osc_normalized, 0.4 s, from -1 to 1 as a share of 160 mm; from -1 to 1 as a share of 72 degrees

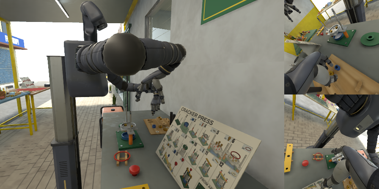R 319 -266 332, 1 0 -100, -80 60 -1, 96, tips 15 -12 123, 24 104 125, 6 106 125, -10 40 66, -21 39 59. L 480 225 114, 0 -2 -100, 46 89 -2, 17, tips 15 -24 125, 15 -69 125, 7 -43 74, -10 -40 66, -21 -39 60. Base. Camera 162 -871 466, 20 97 -17, 98 -20 1

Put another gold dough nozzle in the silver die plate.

[0.000, 0.000, 0.000, 0.000, 0.000, 0.000, -1.00, 0.000, 0.000, 0.000, 0.000, 0.000, 0.000, 0.000, 0.000, 0.000, 0.000, 0.000, 0.000, 0.000, 0.000, 0.000, 0.421, 0.309, -0.168, 0.007, 0.005, 0.054, 0.65, 0.000, 0.000, 0.000, 0.000, 0.000, 0.000, 0.000, 0.000, 0.000, 0.000, 0.000, 0.000, 0.000, 0.000, 0.000, 0.000, 0.000, 0.000]
